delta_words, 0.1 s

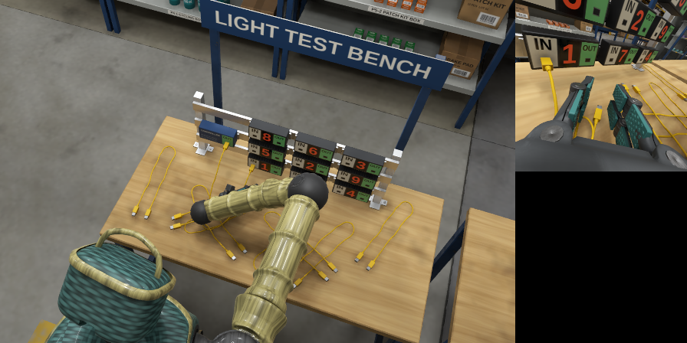R 46 1683 974, 81 31 50, 52 1 -85, 36. Base. Camera 2591, 3 84 54, 100 -3 0

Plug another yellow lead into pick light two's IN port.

R right 10 down 17 away 1 cw 2 B500500500
